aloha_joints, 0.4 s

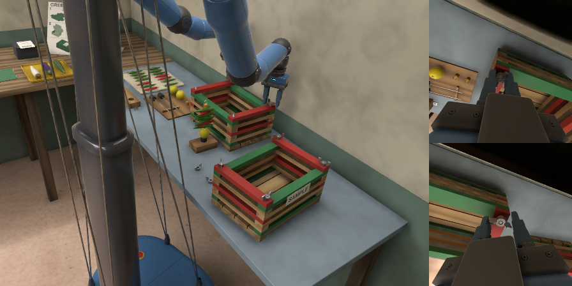R joints -12 28 66 0 -94 -3, 593 -110 169, 0 0 -100, 25 -97 0, 41. L joints -6 43 40 0 -83 3, 662 151 170, 0 0 -100, -5 -100 0, 19. Torso joints 845. Base. Camera -612 -785 843, 66 52 -55, 65 -76 7
[-0.111, 0.750, 0.699, 0.000, -1.448, 0.057, 0.21, -0.201, 0.493, 1.148, 0.003, -1.641, -0.056, 0.44, 0.845, 0.000, 0.000, 0.000]

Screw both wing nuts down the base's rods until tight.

[-0.111, 0.750, 0.701, 0.001, -1.451, -0.588, 0.01, -0.201, 0.491, 1.154, 0.003, -1.644, 0.181, 0.00, 0.845, 0.000, 0.000, 0.000]
